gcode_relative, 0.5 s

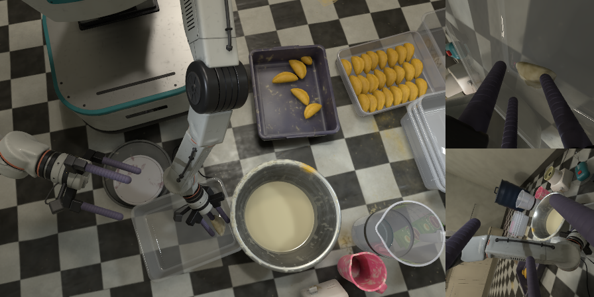R 540 -50 457, 53 83 -17, 77 -56 -31, 116. L 652 121 50, 62 27 -73, -68 -28 -68, 60. Camera 704 123 1193, -25 8 -96, 28 96 0

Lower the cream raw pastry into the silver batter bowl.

T2 G91 G1 X9.7 Y5.7 Z-19.3 A0.1 B0.0 C0.2 S32.0
